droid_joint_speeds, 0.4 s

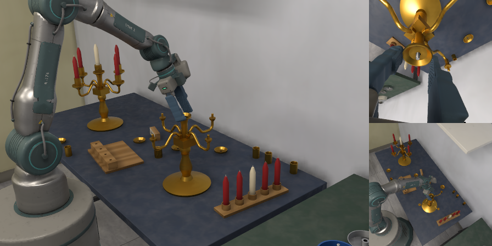R joints -2 13 112 -23 38 80, 570 -38 287, 32 -23 -92, 85 50 17, 53. Torso joints 125. Base. Camera -338 -1149 841, 58 72 -39, 77 -64 -5

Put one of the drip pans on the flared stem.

[0.01, -0.01, 0.01, 0.01, -0.02, 0.00, 0.28, 0.000, 0.000, 0.000, 0.000]
